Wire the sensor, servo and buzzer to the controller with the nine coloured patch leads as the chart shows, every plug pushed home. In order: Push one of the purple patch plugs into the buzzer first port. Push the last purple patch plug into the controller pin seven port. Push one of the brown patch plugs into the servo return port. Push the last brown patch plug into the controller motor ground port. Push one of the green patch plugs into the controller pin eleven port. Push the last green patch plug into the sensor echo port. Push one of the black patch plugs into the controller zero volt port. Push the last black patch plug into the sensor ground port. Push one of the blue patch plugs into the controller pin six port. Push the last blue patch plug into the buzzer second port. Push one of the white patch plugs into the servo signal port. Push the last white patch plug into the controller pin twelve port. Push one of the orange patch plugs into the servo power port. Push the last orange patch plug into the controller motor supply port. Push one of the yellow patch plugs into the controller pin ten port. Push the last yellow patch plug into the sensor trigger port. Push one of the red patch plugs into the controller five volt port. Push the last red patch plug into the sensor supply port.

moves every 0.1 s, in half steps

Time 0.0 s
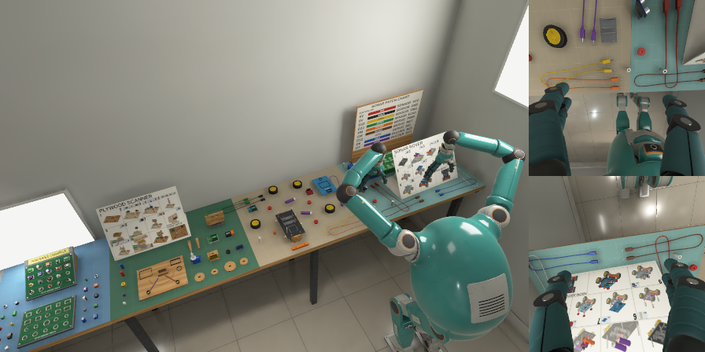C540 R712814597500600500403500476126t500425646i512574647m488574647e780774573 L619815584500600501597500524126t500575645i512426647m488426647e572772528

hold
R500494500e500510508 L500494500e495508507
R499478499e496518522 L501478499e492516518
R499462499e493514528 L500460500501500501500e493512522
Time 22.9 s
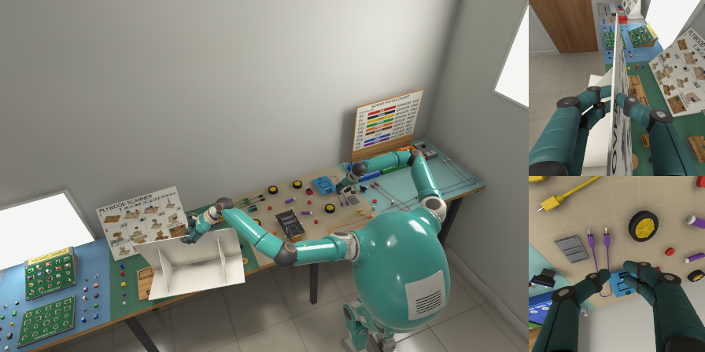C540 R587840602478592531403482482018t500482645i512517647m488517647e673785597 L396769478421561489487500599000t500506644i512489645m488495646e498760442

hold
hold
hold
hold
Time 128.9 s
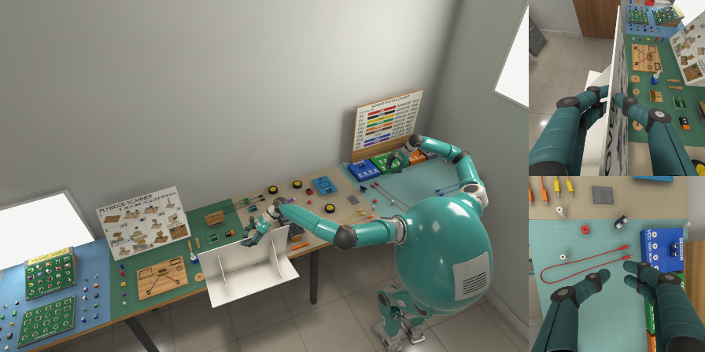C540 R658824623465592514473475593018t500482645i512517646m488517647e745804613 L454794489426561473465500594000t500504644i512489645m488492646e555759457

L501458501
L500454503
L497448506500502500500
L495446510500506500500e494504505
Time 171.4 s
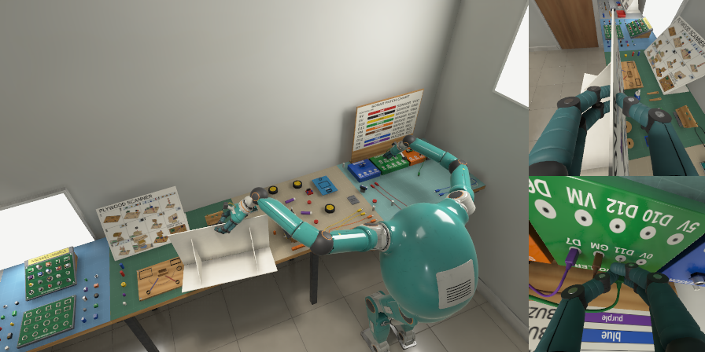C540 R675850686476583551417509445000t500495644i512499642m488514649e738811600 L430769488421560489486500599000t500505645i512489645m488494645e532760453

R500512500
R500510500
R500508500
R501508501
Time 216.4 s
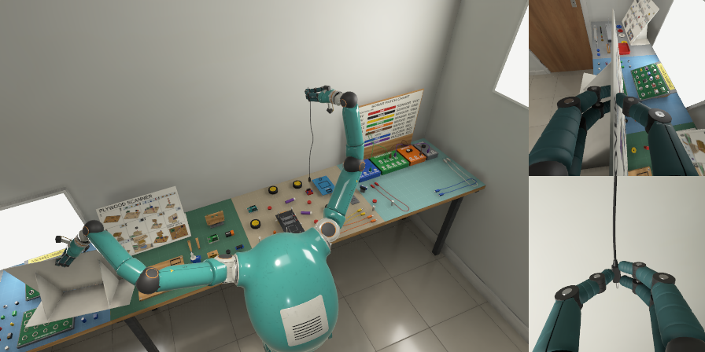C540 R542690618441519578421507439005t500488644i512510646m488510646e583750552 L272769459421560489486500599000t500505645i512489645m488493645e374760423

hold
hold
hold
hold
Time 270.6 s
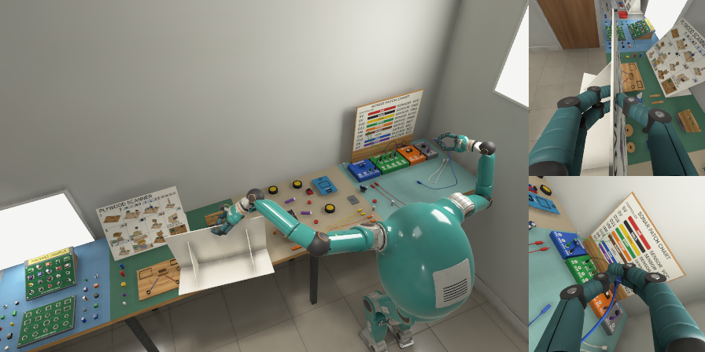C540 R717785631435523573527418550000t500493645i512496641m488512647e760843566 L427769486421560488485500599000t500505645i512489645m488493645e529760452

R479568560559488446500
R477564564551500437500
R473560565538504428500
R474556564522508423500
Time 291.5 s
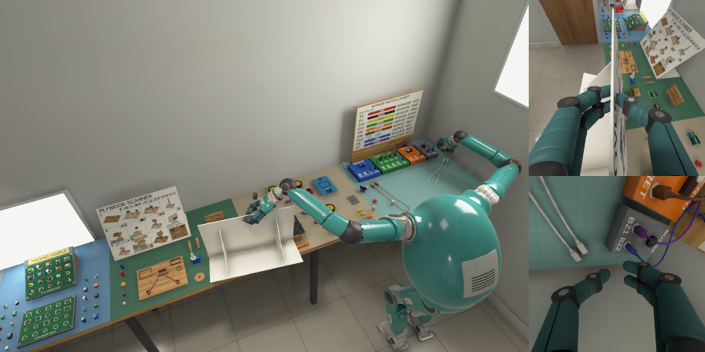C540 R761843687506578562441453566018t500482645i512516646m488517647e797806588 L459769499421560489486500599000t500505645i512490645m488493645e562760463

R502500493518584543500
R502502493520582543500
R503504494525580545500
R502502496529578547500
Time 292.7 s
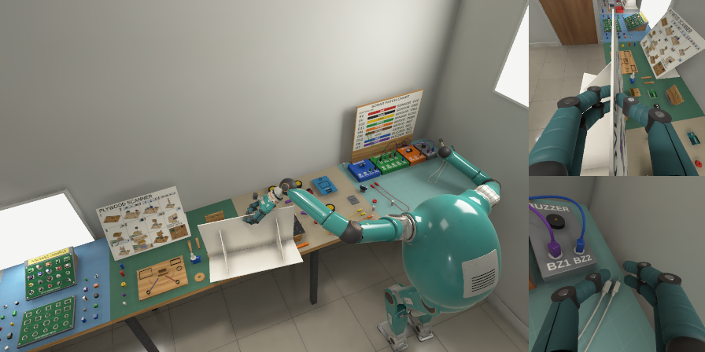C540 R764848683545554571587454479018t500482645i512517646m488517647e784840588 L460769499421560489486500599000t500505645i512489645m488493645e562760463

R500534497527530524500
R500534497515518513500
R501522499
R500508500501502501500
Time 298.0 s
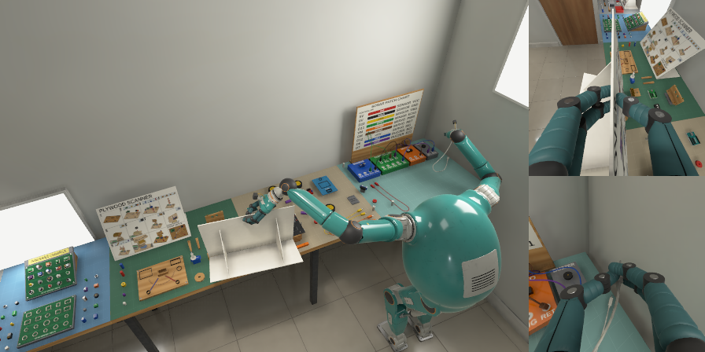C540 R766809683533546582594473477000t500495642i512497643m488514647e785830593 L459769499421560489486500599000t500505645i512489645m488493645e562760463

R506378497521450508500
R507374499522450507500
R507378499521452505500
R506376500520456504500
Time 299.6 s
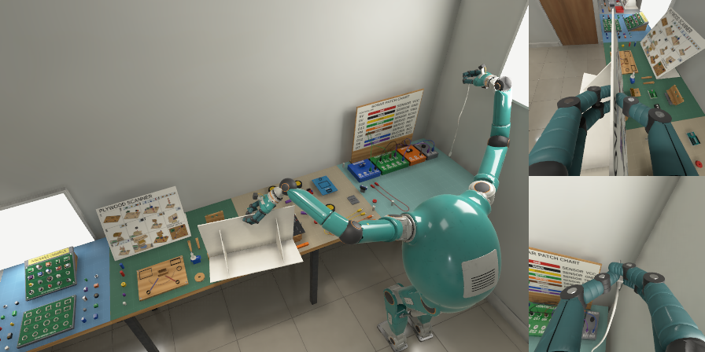C540 R754716676477524594589465531000t500495642i512497643m488514648e776772601 L459769499421560489486500599000t500505645i512489645m488494645e562760463

R429462467
R424476466501500499500
R418486463
R422494465
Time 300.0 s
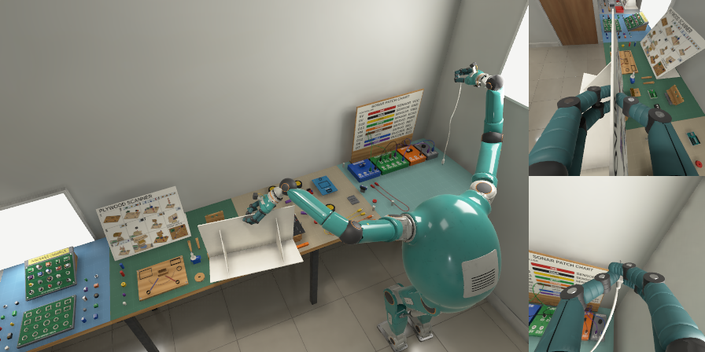C540 R736709668476523594588464531000t500495642i512497643m488514648e768767604 L459769499421560489486500599000t500505645i512489645m488494645e562760463

R428498468
R438498473e471484507
R443500476e477488505
R449500479
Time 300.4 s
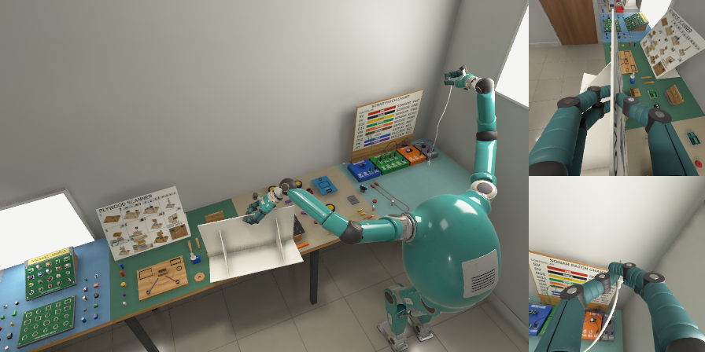C540 R723708663477523594588464531000t500495642i512497643m488514648e761765606 L459769499421560489486500599000t500505645i512489645m488494645e562760463

R453500481
R457500482
R464500484
R474500489
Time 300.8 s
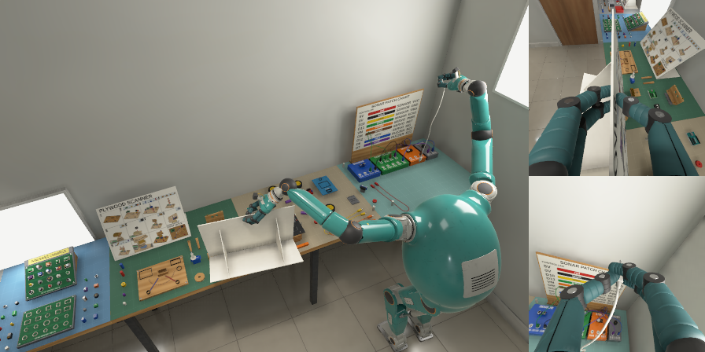C540 R712708658476523594588464531000t500495642i512497643m488514648e756763607 L459769499421560489486500599000t500505645i512489645m488494645e562760463

R482500492
hold
R497500500
hold
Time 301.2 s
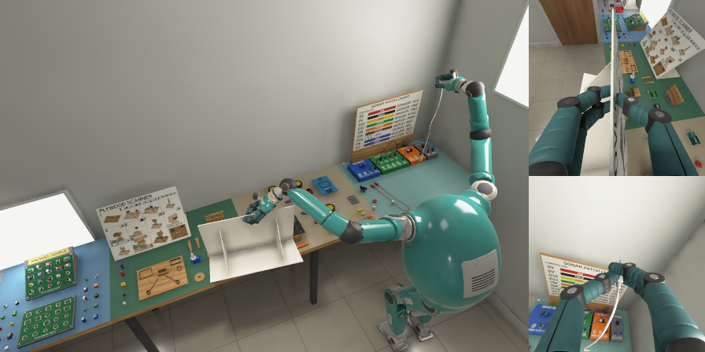C540 R710708657476523594588464531000t500495642i512497643m488514648e754763608 L459769499421560489486500599000t500505645i512489645m488494645e562760463

hold
hold
hold
Rt500525484m500470484
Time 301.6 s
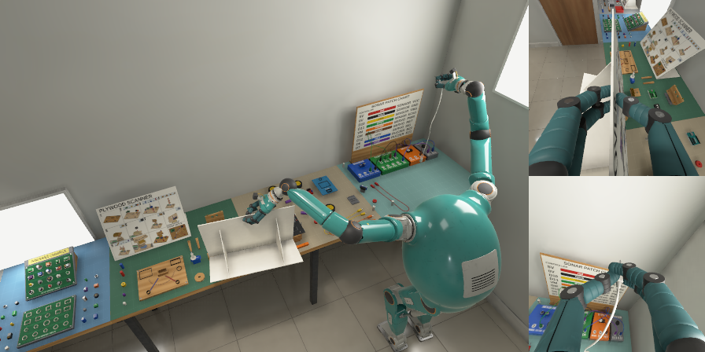C540 R710708657476523594588464531000t500495642i512497643m488514648e754763608 L459769499421560489486500599000t500505645i512489645m488494645e562760463

hold
hold
R501524499
R501552499
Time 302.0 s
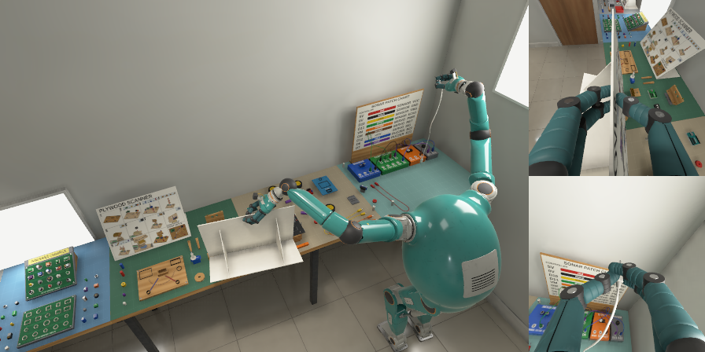C540 R710709657476523594588464531000t500495642i512497643m488514648e755764608 L459769499421560489486500599000t500505645i512489645m488494645e562760463

R503580500497500500500
R510598496e554570505
R529608484e590568483
R548606473e615564460
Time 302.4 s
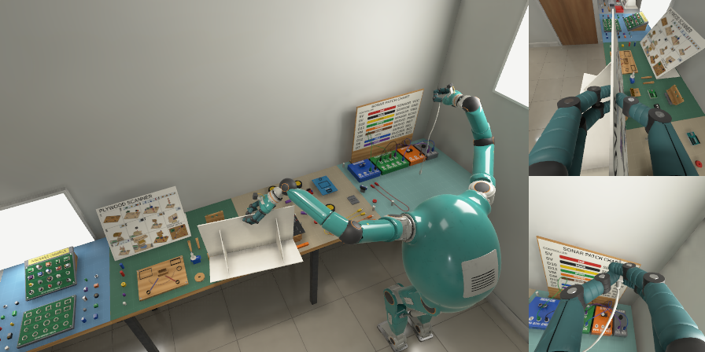C540 R712730656477523594588464531000t500495642i512497643m488514648e768778608 L459769499421561489486500599000t500505645i512489645m488494645e562760463

R554588467e609548447
R548568470499498501500e598530435
R544558474497496500500e582526436
R541556477499494496500
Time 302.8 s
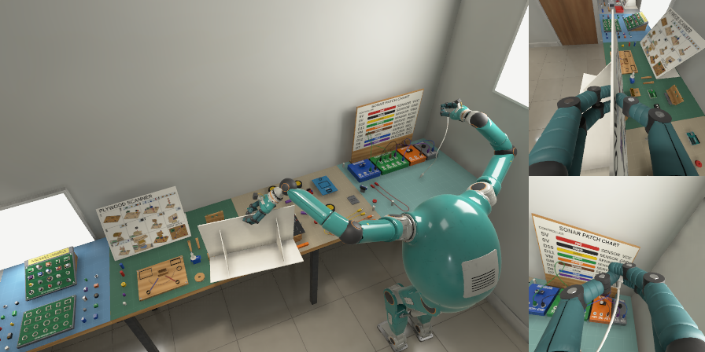C540 R723746649475523594588464532000t500495642i512497643m488514648e789787595 L459769499421561489486500599000t500505645i512489645m488494645e562760463

R539552478498490491500
R539552478498488489500
R541554479499486487500
R544570477502478463500
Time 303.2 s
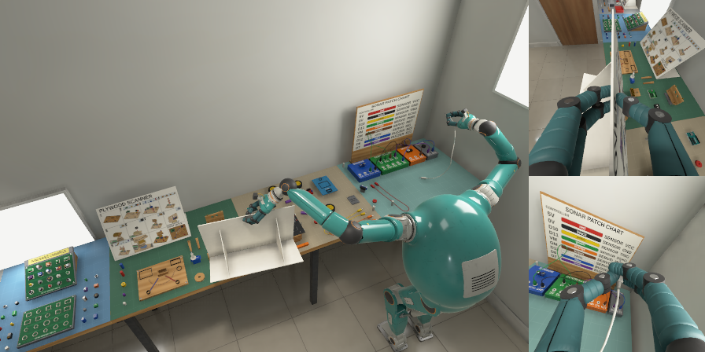C540 R730756644469525592582459539000t500495642i512497643m488514648e795803591 L459769499421560489486500599000t500505645i512489645m488494645e562760463

R542588478503468435500
R529588490505462420500
R511580503507462415500
R496572520507464413500
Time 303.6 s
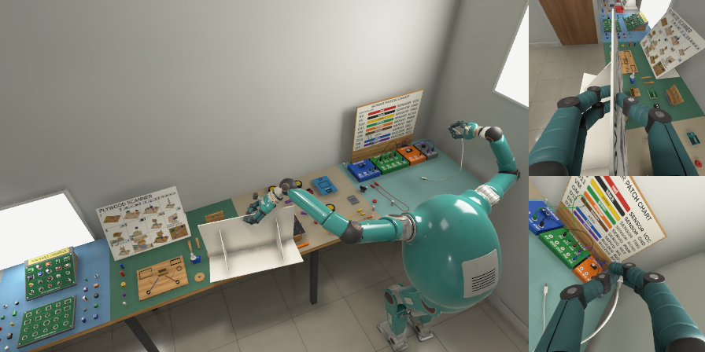C540 R737774641463539584542426553000t500495642i512497643m488514648e798816585 L460769499421560489486500599000t500505645i512489645m488494645e562760463

R489570532506466411500
R484568542504466410500
R482566549502468412500e504428502
R483558550498472423500e492428512
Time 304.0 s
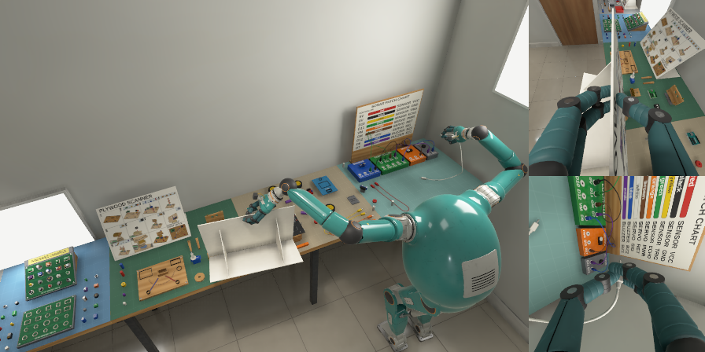C540 R734792650477560577466421552000t500495642i512497643m488514648e801804583 L460769499421560489486500599000t500505645i512489645m488494645e562760463

R483550547495476437500e480440523
R484544544493478444500e471458534
R482550554489476443500e452492557
R477558564485474438500
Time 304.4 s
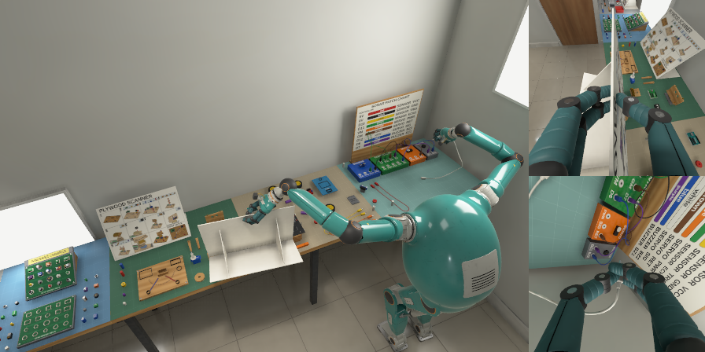C540 R731803660495572570427450546000t500495642i512497643m488514648e794796591 L460769499421560489486500599000t500505645i512489645m488494645e562760463

R471568572478472437500
R469580579473470438500
R471588581473472446500
R472598576477480459500
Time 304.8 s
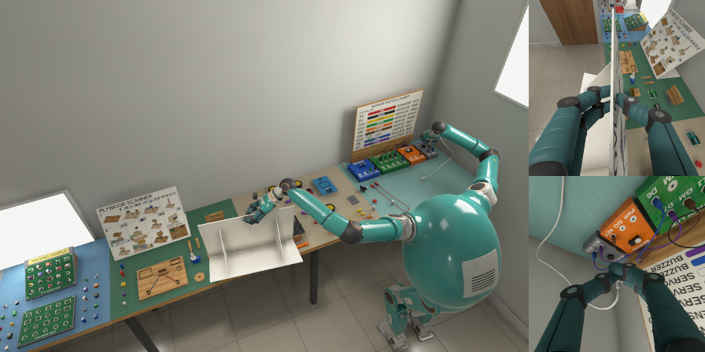C540 R725820677516582555406496533000t500495642i512497643m488514648e774801607 L459769499421560489486500599000t500505645i512489645m488494645e562760463

R477602564484488474500
R487600542492494488500
R493592522
R498570507
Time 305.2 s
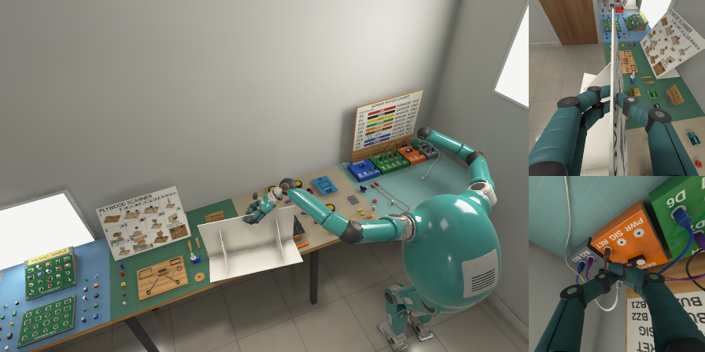C540 R722841687523584549404510528000t500495642i512497643m488514648e765809612 L459769499421561489486500599000t500505645i512489645m488494645e562760463

R500548500
R501524499
hold
R500500500
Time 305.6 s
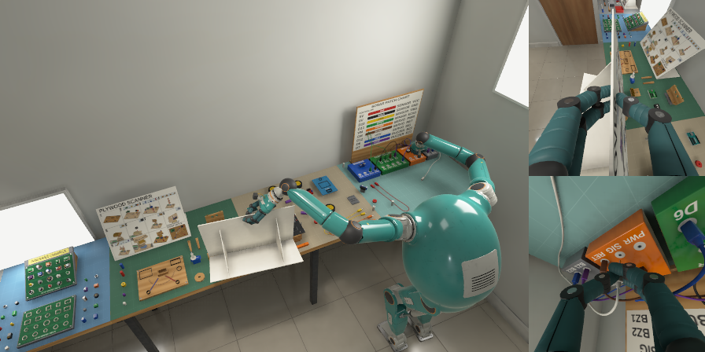C540 R722847687523584550404510528000t500495642i512497643m488514648e765812611 L459769499421560489486500599000t500505645i512489645m488494645e562760463

hold
R500502500
R500508500501500499500
R500514500503500497500
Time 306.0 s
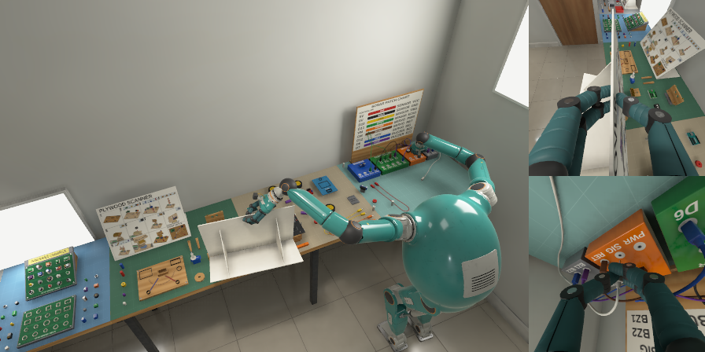C540 R722848687523583550404510528000t500495642i512497643m488514648e765812611 L460769499421560489486500599000t500505645i512489645m488494645e562760463

R500514500503500497500
R501512501
R501512499
R501510499
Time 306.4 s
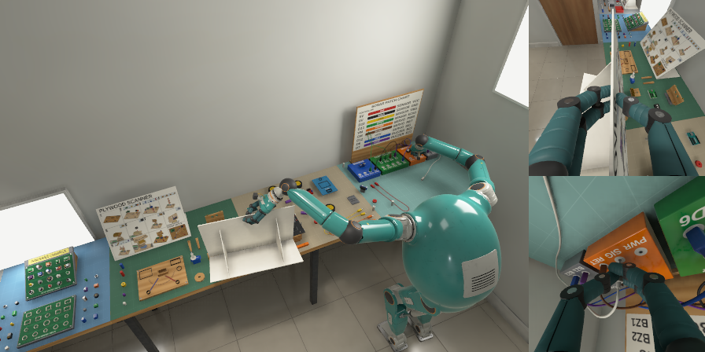C540 R722851687524582552405511528000t500495642i512497643m488514648e766814611 L459769499421560489486500599000t500505645i512489645m488494645e562760463

R501510501
R501510501
hold
Rt500524484m500469483
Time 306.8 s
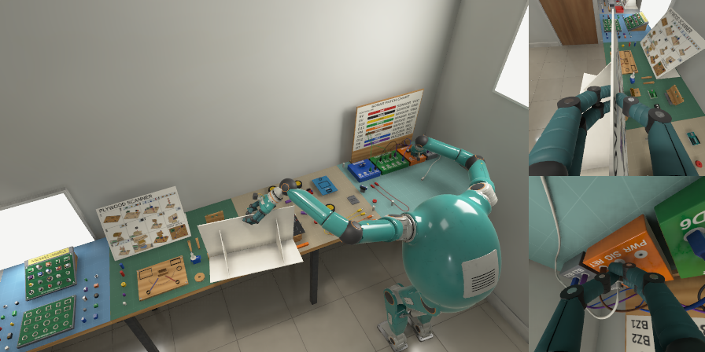C540 R722852687524582552405511528000t500495642i512497643m488514648e766814610 L459769499421560489486500599000t500505645i512489645m488494645e562760463

hold
hold
R501514501
R501522501
R503526500
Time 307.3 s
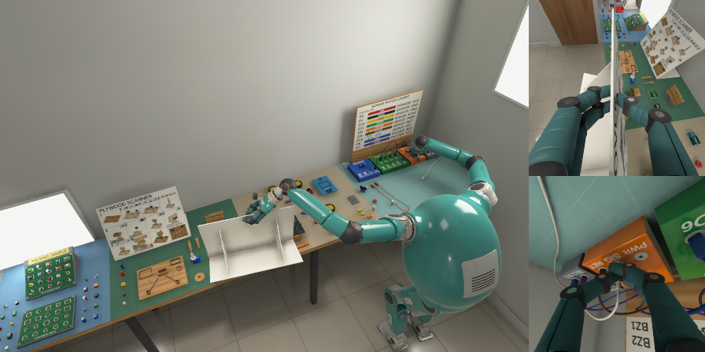C540 R722853687524582552405510528000t500496642i512497643m488514647e766815610 L459769499421560489486500599000t500505645i512489645m488494645e562760463

R503528500
R504534502
R504538502
R506532500t500525484m500470485
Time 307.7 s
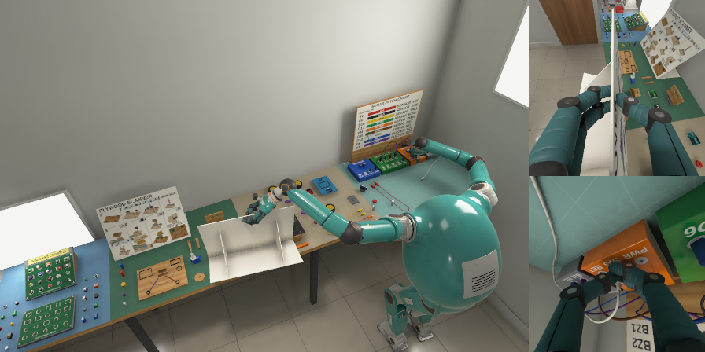C540 R722854686524581553405510528000t500496642i512497643m488514647e766816610 L459769498421561489486500599000t500505645i512489645m488494645e562760463

hold
R504532502
hold
hold
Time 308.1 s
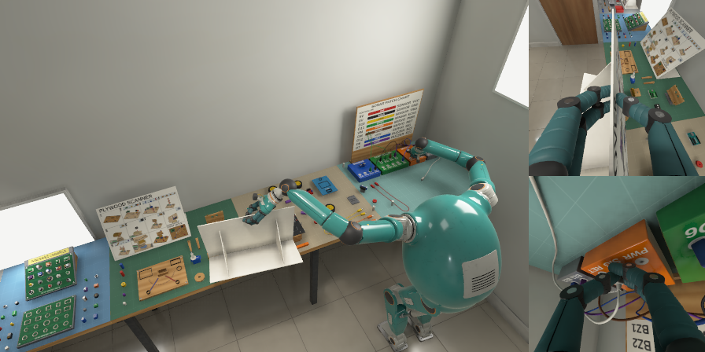C540 R722855686524581553404510528000t500496642i512497643m488514647e766816610 L459769498421561489486500599000t500505645i512489645m488494645e562760463

R504528502
R504522502
R503516500
R501514501
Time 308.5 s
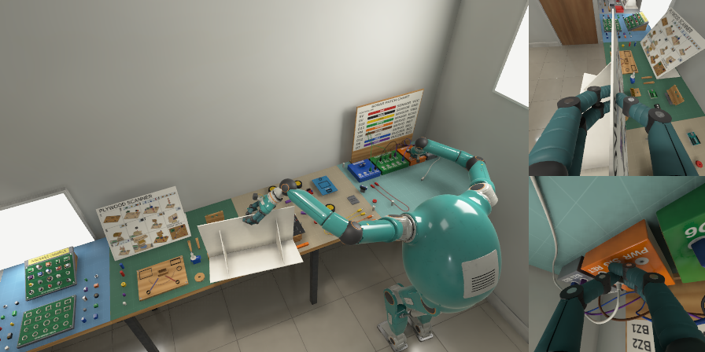C540 R722854686524582553405510528000t500496642i512497643m488514647e766816610 L459769498421561489486500599000t500505645i512489645m488494645e562760463

hold
hold
R501510501t500513493i500491495m500484494
R503504500t500500499i500499500m500499500
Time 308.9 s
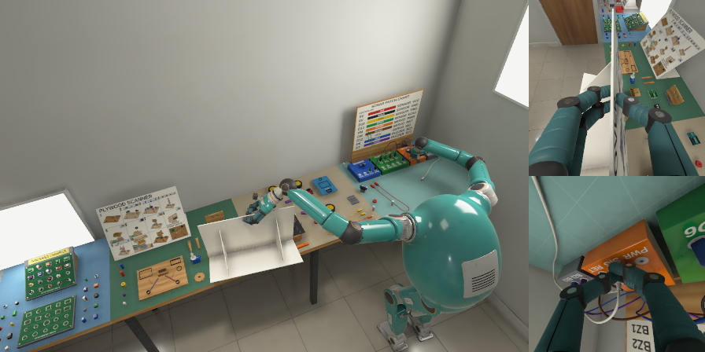C540 R722854686524582552405510528000t500496642i512497643m488515648e766816610 L459769498421560489486500599000t500505645i512489645m488494645e562760463

R504500502t500499500i500501500m500501500
R503498503t500498500i500502500m500502500
R501498501t500498499i500503499m500503499
R499494499t500494501i500511501m500505499
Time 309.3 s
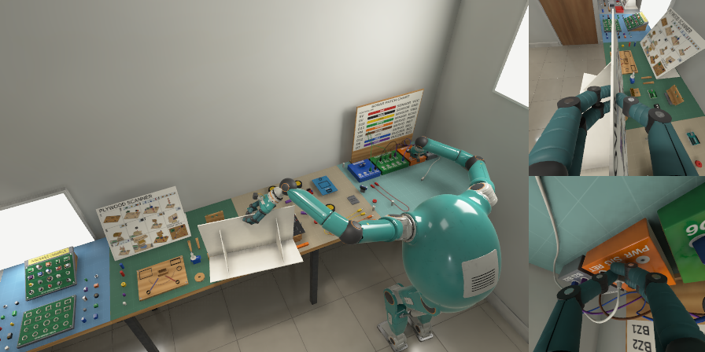C540 R723854687524582551405511528000t500493642i512500643m488518648e766815610 L460769499421560489486500599000t500505645i512489645m488494645e562760463

R496478490t500493502i500515502m500504498
R493460480500498503500t500492503i500514503m500501499
R485450460495492518500t500494502i500510502m500497499
R483454443488486538500e556478476
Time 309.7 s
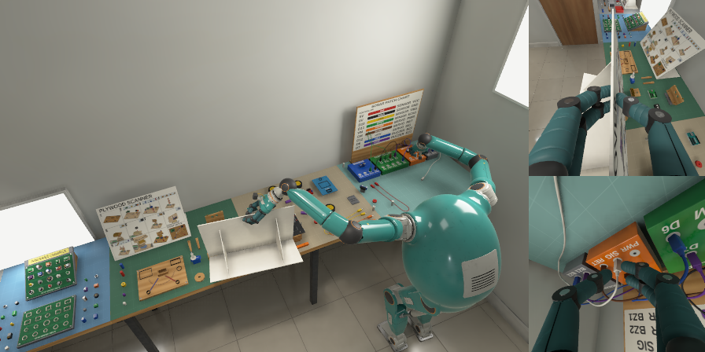C540 R719845680514585550403502524016t500484645i512514646m488519646e769813609 L459769499421560489486500599000t500505645i512489645m488494645e562760463

R495472435480476558500t500497501i500503501m500497500
R508490434472468574500
R516498431462476577500
R516498431450486575500
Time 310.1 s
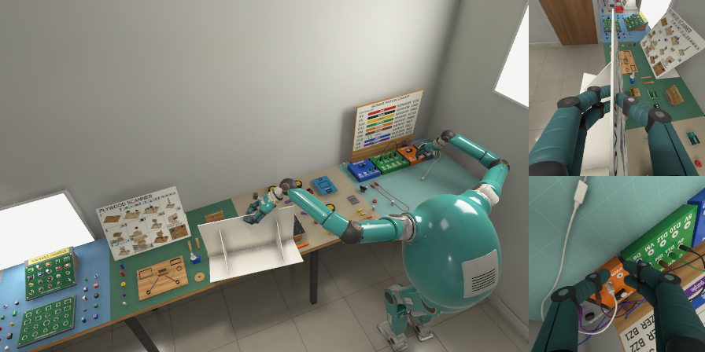C540 R720843665461588528411456513018t500482645i512517647m488517646e789811596 L460769499421560489486500599000t500505645i512489645m488494645e562760463

R515500436436496566500
R513506440424502553500
R513518443416506541500
R510528448414508530500
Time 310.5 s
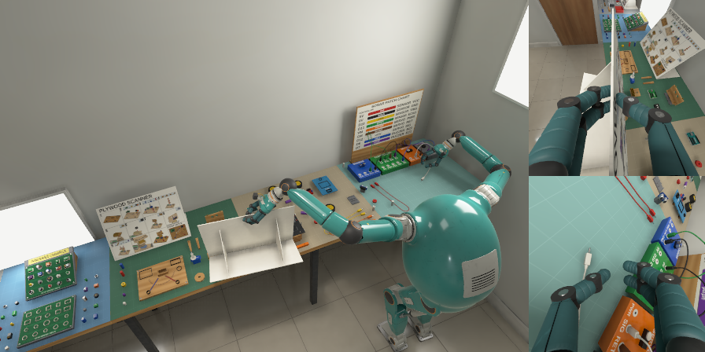C540 R721845651431570485432443545018t500482645i512517647m488517646e791818592 L459769499421560489486500599000t500505645i512489645m488494645e562760463

R508534455420508519500
R506536465432506511500
R504538478453504505500
R501536489473500500500
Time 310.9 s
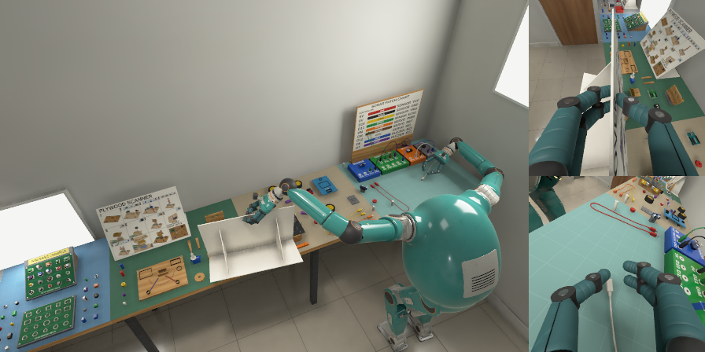C540 R722852644424552461438463569018t500482645i512517647m488517646e786826594 L460769499421560489486500599000t500505645i512489645m488494645e562760463

R500522494486500499500
hold
R503502500
hold
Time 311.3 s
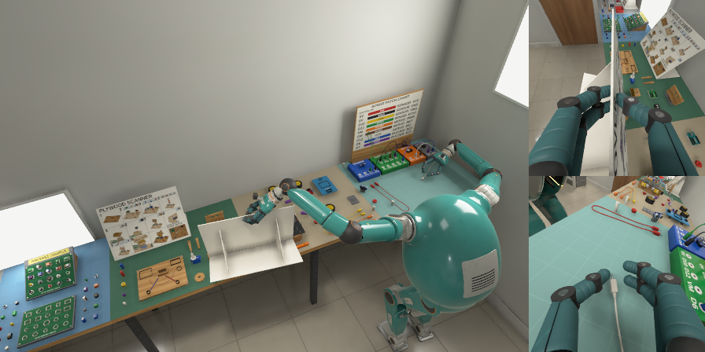C540 R722854643424551459438466571018t500482645i512517647m488517646e784827595 L460769499421560489486500599000t500505645i512489645m488494645e562760463

R501504501
R498512504
R497524506501500499500
R497532506
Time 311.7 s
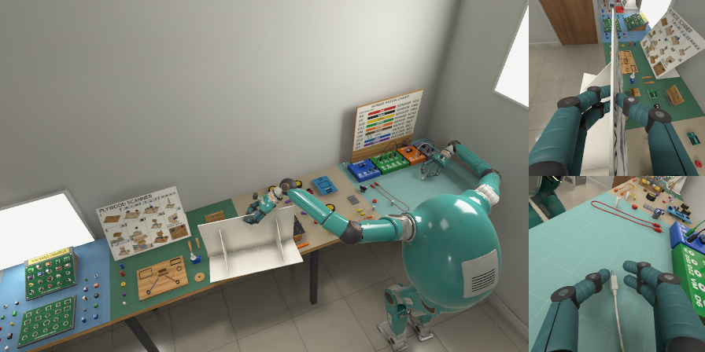C540 R722857644425552459438466571018t500482645i512517647m488517646e783828595 L459769499421560489486500599000t500505645i512489645m488494645e562760463

R498534504501502499500
R498530504
R500522503
R500516500
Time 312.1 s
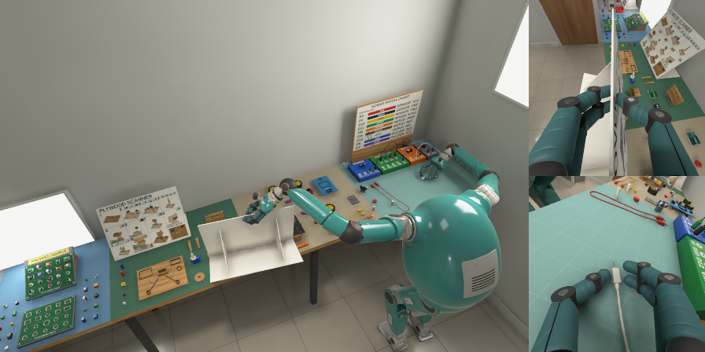C540 R722863645425552460438466571018t500482645i512517647m488517646e782831596 L460769499421560489486500599000t500505645i512489645m488494645e562760463

R500512500
hold
hold
hold
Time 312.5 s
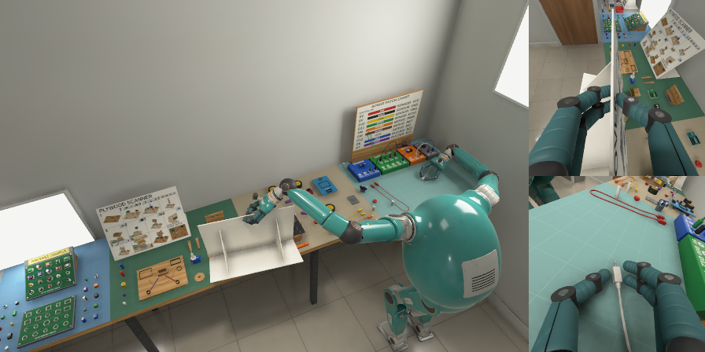C540 R722864645425552460438466571017t500483645i512517647m488517646e782831595 L460769499421560489486500599000t500505645i512489645m488494645e562760463

Rt500503500i500496500m500496500
Rt500504500i500495500
R500504500500500500500t500504500i500495500m500495500
R500502500t500504500i500495500m500495500
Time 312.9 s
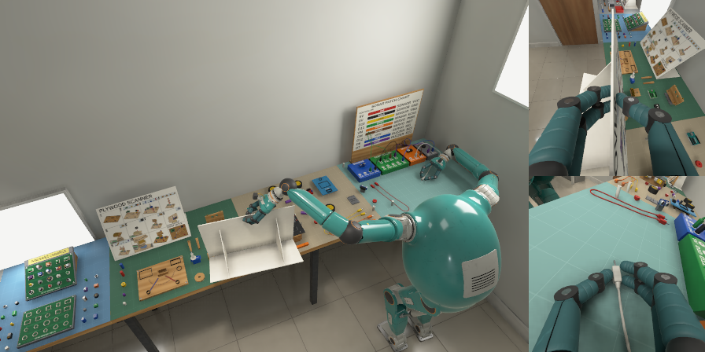C540 R722864645425552460438466571010t500486645i512513647m488514647e782831596 L460769499421560489486500599000t500505645i512489645m488494645e562760463

Rt500504501i500495500m500495500
Rt500499501i500495500m500499500
Rt500498500i500495500m500501500
Rt500506497i500496498m500494498
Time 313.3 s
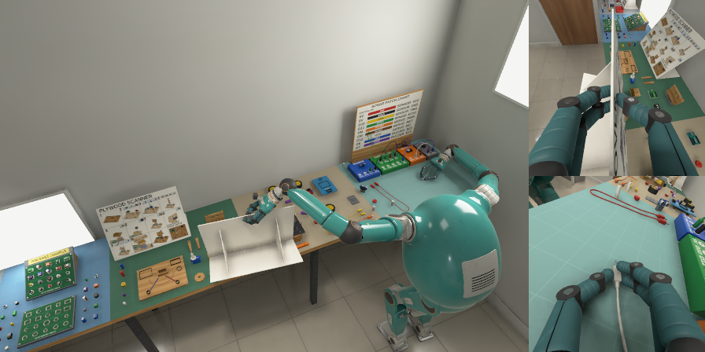C540 R722864645425552460438466571006t500487645i512507647m488513647e781831596 L459769499421560489486500599000t500505645i512489645m488494645e562760463

Rt500519491i500488493m500484493
Rt500530483i500480488m500475488
R501496499t500528483i500481489m500473486
R500478500t500520489i500490495m500477489
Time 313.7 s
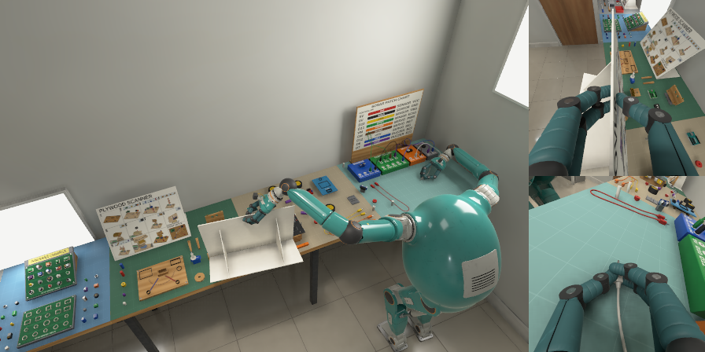C540 R722863645425552460438466571000t500493643i512498641m488513647e782831595 L460769499421560489486500599000t500505645i512489645m488494645e562760463

R501454501t500513493i500497498m500480491
R507426502501504499500t500509496i500499500m500483493e523460498
R515406505504510496500i500499500
R525392513507518493500
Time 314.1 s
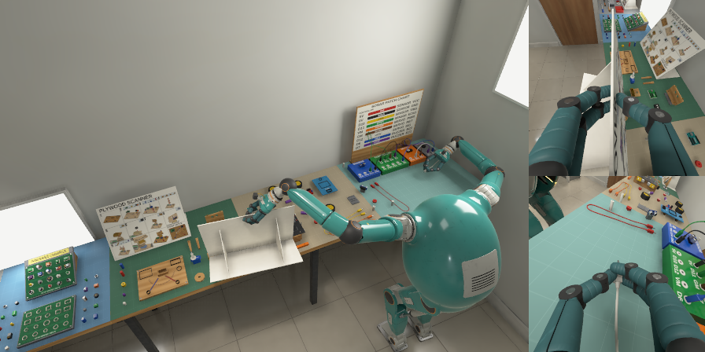C540 R724846646424555465441466573000t500492644i512499643m488512647e786823595 L460769499421560489486500599000t500505645i512489645m488494645e562760463

R531390523510524491500
R532388538515530487500
R530394554516532485500
R524402568515532484500
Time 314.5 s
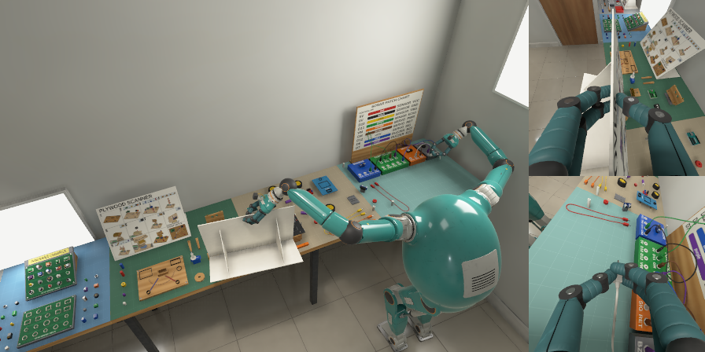C540 R730823656425565488455463581000t500492644i512499643m488512647e792809593 L460769499421560489486500599000t500505645i512489645m488494645e562760463

R519408577516530482500
R516414583521526481500t500513494i500496498m500482492
R514418590528520477500t500516492i500494497m500480491
R507428594542502472500t500519490i500492496m500477489
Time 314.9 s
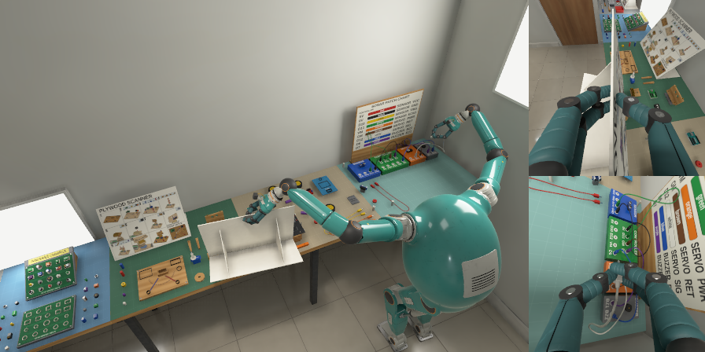C540 R734805675436576513462454580000t500492644i512499643m488512647e784797601 L460769499421560489486500599000t500505645i512489645m488494645e562760463

R501434599555482466500t500522487i500490494m500475487
R495450593561462461500t500524485i500488492m500472485
R490468582562450458500t500526483i500486491m500470483
R485490570557440456500i500487492
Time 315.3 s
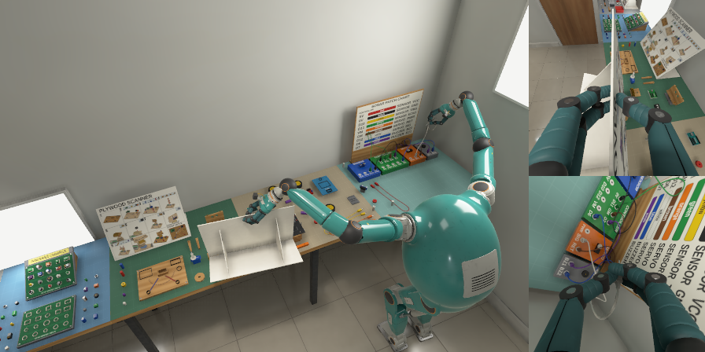C540 R734795694451582531429443540000t500493644i512497641m488512647e766785610 L459769499421560489486500599000t500505645i512489645m488494645e562760463

R483506559555436456500m500469483
R478516547550432457500
R473524538546428458500
R465528529540426461500
